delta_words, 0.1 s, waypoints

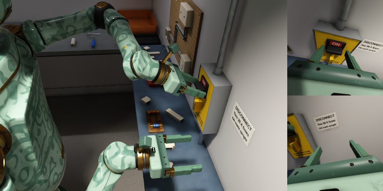R 137 503 395, 99 0 11, 11 0 -99, 90. L 176 417 585, 90 43 10, 11 0 -99, 66. Base. Camera 700, 1 61 79, 100 -1 0

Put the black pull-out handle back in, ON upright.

R right 0 L left 23 down 1 tipaway 0 B500500500
